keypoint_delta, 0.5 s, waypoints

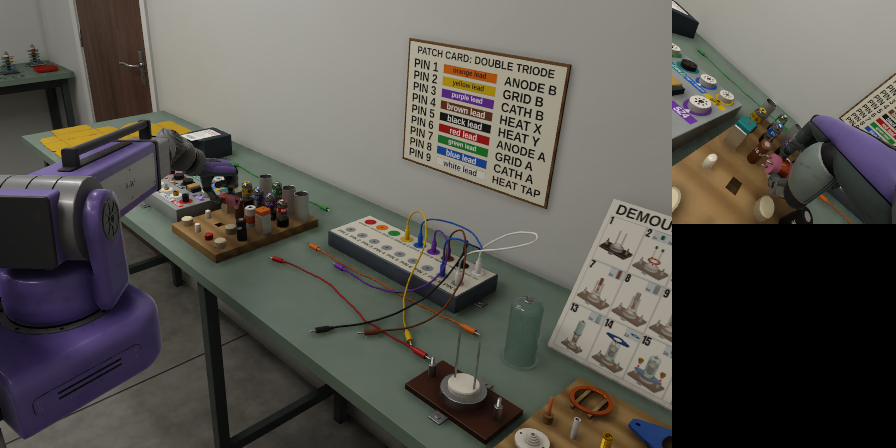R -272 598 1407, 17 97 17, 68 -24 69, 6, tips 16 27 122, 16 65 123, 7 32 71, -8 28 65, -17 31 57. Base. Camera 708, 0 43 90, 100 -1 0

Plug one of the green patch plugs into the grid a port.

R541480471502498502494502494t501509498i501490498m500500500r500500499l500500501 B500500500
